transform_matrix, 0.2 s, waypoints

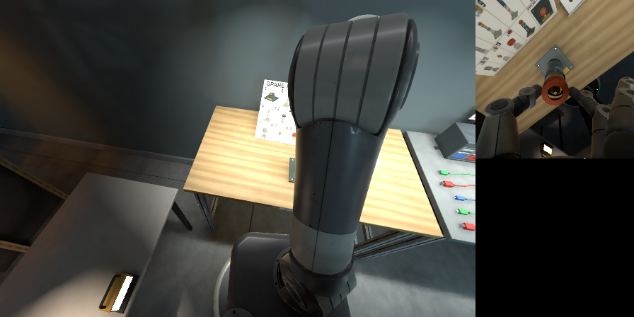R 524 -125 1067, 1 -2 -100, -79 -61 0, 48, tips 0 -36 176, 30 118 163, 0 36 178, -30 114 166. Base. Head 4 55. Camera 12 162 1605, 58 4 -82, 7 -100 0
matrix: 0.611 -0.791 0.008 0.524 -0.791 -0.612 -0.017 -0.125 0.019 0.004 -1.000 1.067; gripper: 0.048; thumb: 0.000 -0.036 0.176; index: 0.030 0.118 0.163; middle: 0.000 0.036 0.178; ring: -0.030 0.114 0.166
base: 0.000 0.000 0.000
head: 0.073 0.955

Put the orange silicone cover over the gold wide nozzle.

matrix: 0.611 -0.791 0.009 0.523 -0.791 -0.611 -0.017 -0.125 0.019 0.003 -1.000 1.060; gripper: 0.034; thumb: 0.000 -0.034 0.176; index: 0.030 0.119 0.162; middle: 0.000 0.033 0.178; ring: -0.030 0.119 0.161
